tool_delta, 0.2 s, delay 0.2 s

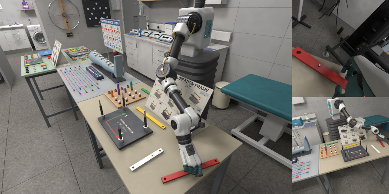R 182 656 443, 0 100 0, 32 0 -95, 21, tips 16 21 107, 17 71 107, 6 43 74, -10 40 66, -22 39 60. Base. Camera 1466, -2 52 86, 100 4 0

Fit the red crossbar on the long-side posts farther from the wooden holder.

R500500511500500500501t500500500i500500500m500500500r500500500l500500500 B500500500
